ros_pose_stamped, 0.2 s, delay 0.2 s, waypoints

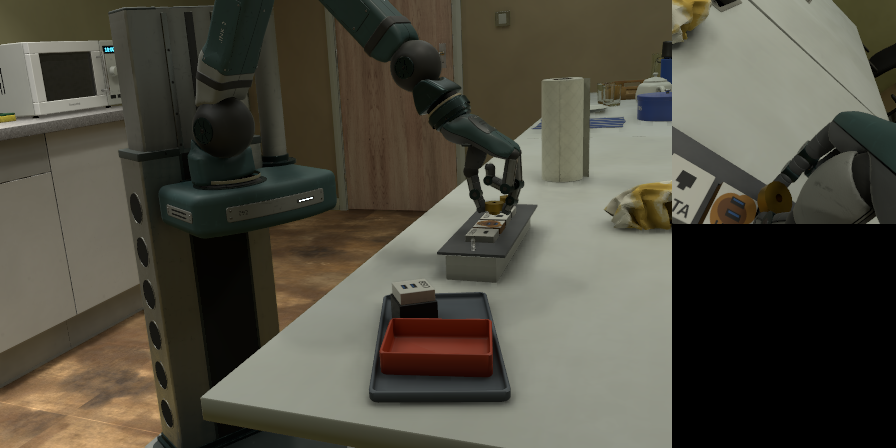R 548 186 84, 0 -1 -100, 94 34 0, 12, tips 15 27 124, 16 65 125, 7 45 63. Base. Camera 1216 -565 318, -80 55 -24, 58 81 -8
pose: {position: {x: 0.5478, y: 0.1864, z: 0.0841}, orientation: {x: 0.576, y: 0.818, z: -0.002, w: 0.002}}
gripper: {position: 0.0124}
thumb: {thumb_x: 0.0149, thumb_y: 0.0275, thumb_z: 0.1241}
index: {index_x: 0.0156, index_y: 0.0647, index_z: 0.1254}
middle: {middle_x: 0.0069, middle_y: 0.0450, middle_z: 0.0629}
base: {forward: 0.0000, left: 0.0000, turn_left: 0.000}

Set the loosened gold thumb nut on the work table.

pose: {position: {x: 0.5094, y: 0.2782, z: 0.0829}, orientation: {x: 0.501, y: 0.866, z: -0.001, w: 0.003}}
gripper: {position: 0.0000}
thumb: {thumb_x: 0.0159, thumb_y: 0.0379, thumb_z: 0.1214}
index: {index_x: 0.0170, index_y: 0.0547, index_z: 0.1226}
middle: {middle_x: 0.0069, middle_y: 0.0450, middle_z: 0.0628}
